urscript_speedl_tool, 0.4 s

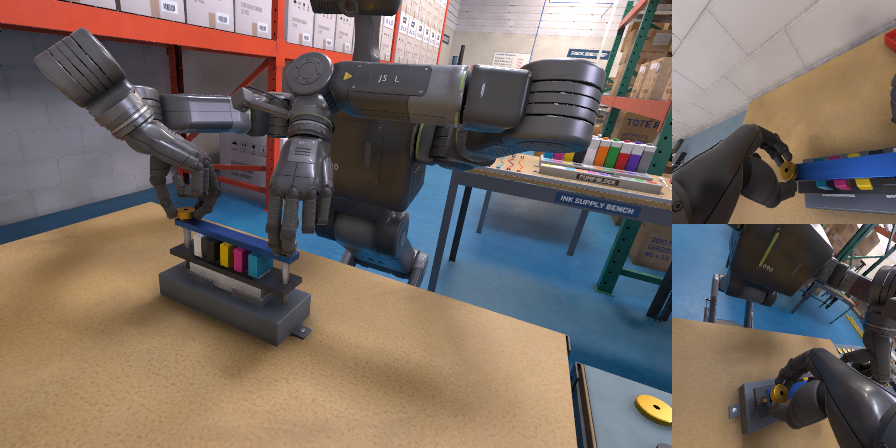R -215 220 550, 1 100 0, 92 -1 39, 22, tips 16 27 125, 24 64 126, 6 64 126, -10 40 66, -22 39 59. L -48 219 464, 0 100 0, 6 0 100, 24, tips 13 -26 125, 24 -65 125, 6 -64 125, -10 -40 66, -21 -40 59. Base. Camera 1161, 3 38 93, 100 -9 0

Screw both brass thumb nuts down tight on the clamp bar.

speedl(in_tool([0.002, 0.002, -0.001, 0.01, 0.01, 1.52]), a=5) # right
rq_move(242) # right
set_thumb([0.003, 0.039, -0.016]) # right
set_index([-0.003, -0.016, -0.008]) # right
set_middle([-0.001, -0.015, -0.010]) # right
set_ring([0.000, 0.000, -0.009]) # right
set_little([0.002, 0.003, -0.008]) # right
speedl(in_tool([0.001, 0.001, -0.001, 0.00, 0.01, 1.51]), a=5) # left
rq_move(243) # left
set_thumb([0.006, -0.064, -0.020]) # left
set_index([-0.004, 0.020, -0.009]) # left
set_middle([0.000, 0.021, -0.011]) # left
set_ring([0.000, 0.000, -0.005]) # left
set_little([0.000, -0.001, -0.005]) # left
set_base([0.000, 0.000, 0.000])
